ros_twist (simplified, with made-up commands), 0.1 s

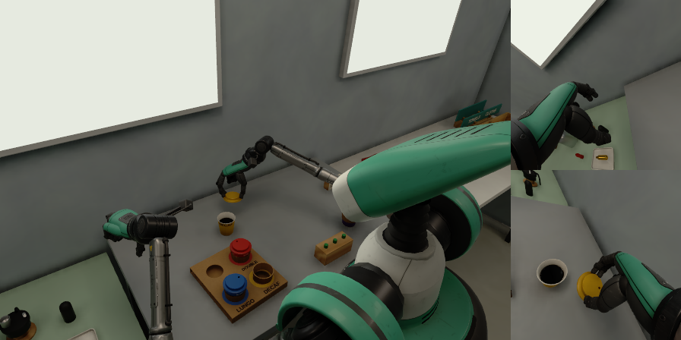R 650 -164 100, -7 11 -99, 86 51 -1, 47, tips 15 13 124, 24 75 125, 6 75 125, -10 43 56, -22 42 51. L 588 262 212, 34 3 -94, -94 -7 -34, 80, tips 15 1 124, 24 -94 125, 7 -94 125, -10 -40 66, -22 -39 59. Base. Camera -85 537 852, 56 -63 -54, -73 -68 3

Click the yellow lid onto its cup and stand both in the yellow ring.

right_twist: {linear: {x: -0.055, y: 0.083, z: 0.022}, angular: {x: 0.10, y: 0.08, z: 0.19}}
right_gripper: {position: 0.032}
right_thumb: {thumb_x: 0.000, thumb_y: 0.000, thumb_z: 0.000}
right_index: {index_x: 0.000, index_y: 0.000, index_z: 0.000}
right_middle: {middle_x: 0.000, middle_y: 0.000, middle_z: 0.000}
right_ring: {ring_x: 0.000, ring_y: 0.000, ring_z: 0.000}
right_little: {little_x: 0.000, little_y: 0.000, little_z: 0.000}
left_twist: {linear: {x: 0.000, y: 0.000, z: 0.000}, angular: {x: 0.00, y: 0.00, z: 0.00}}
left_gripper: {position: 0.080}
left_thumb: {thumb_x: 0.000, thumb_y: 0.000, thumb_z: 0.000}
left_index: {index_x: 0.000, index_y: 0.000, index_z: 0.000}
left_middle: {middle_x: 0.000, middle_y: 0.000, middle_z: 0.000}
left_ring: {ring_x: 0.000, ring_y: 0.000, ring_z: 0.000}
left_little: {little_x: 0.000, little_y: 0.000, little_z: 0.000}
cmd_vel: {linear: {x: 0.000, y: 0.000}, angular: {z: 0.00}}
